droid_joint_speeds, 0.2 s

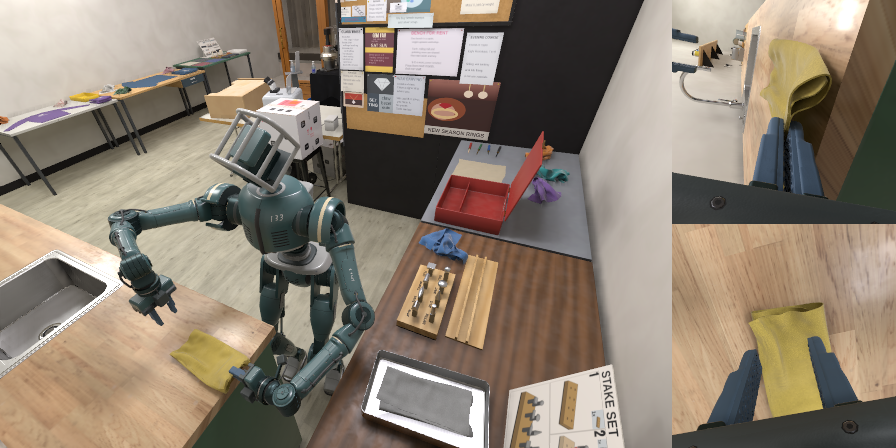R joints 103 42 -91 101 101 -95 -23, 458 -179 219, 0 0 -100, -99 14 0, 40. L joints 50 31 -55 66 133 -75 -1, 504 63 98, -19 -96 -21, 4 20 -98, 4. Torso joints 417. Base. Camera 847 568 1005, -74 -30 -61, -33 94 -7

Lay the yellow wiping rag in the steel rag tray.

[0.00, 0.00, 0.00, 0.00, 0.00, 0.00, 0.00, 0.63, 0.33, 0.22, -0.18, 0.50, -0.36, 0.18, 0.60, 1.00, 0.000, 0.000, 0.000, 0.00]
